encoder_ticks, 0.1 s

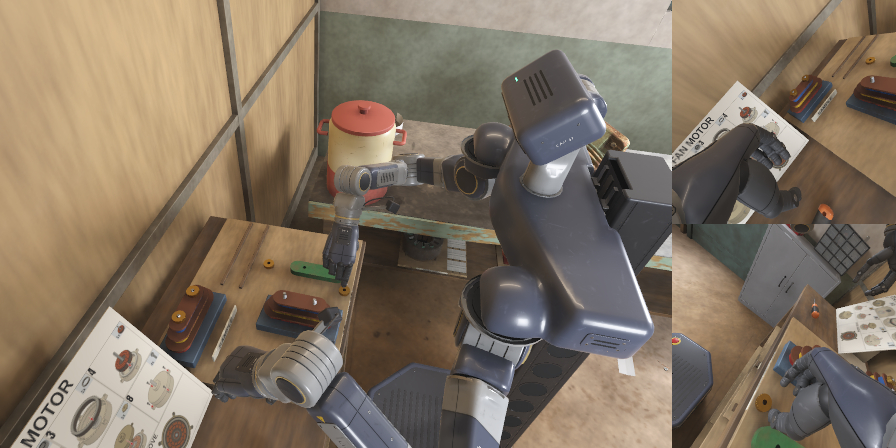R joints 46 59 -78 114 83 -80 -30, 354 -51 82, 0 -1 -100, -1 100 -1, 20, tips 15 22 124, 15 71 126, 6 43 74, -10 40 66, -21 39 60. L joints 77 73 -53 107 80 -93 2, 438 333 215, -1 -1 -100, -94 33 0, 40, tips 15 -19 124, 21 -74 126, 4 -74 126, -12 -75 122, -27 -76 110. Torso joints 529. Base. Camera 269 640 912, 12 -72 -69, -98 -20 4
2577,2714,1163,3342,2991,1134,1710,20,15,22,124,15,71,126,6,43,74,-10,40,66,-21,39,60,2919,2875,1447,3269,2964,991,2072,40,15,-19,124,21,-74,126,4,-74,126,-12,-75,122,-27,-76,110,529,0,0,2048

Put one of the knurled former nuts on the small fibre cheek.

2603,2670,1119,3333,2949,1159,1671,20,14,22,124,15,71,126,6,43,75,-10,40,66,-21,39,60,2919,2876,1447,3269,2964,991,2072,40,16,-19,124,21,-74,126,4,-74,126,-12,-75,122,-27,-76,110,529,0,0,2048
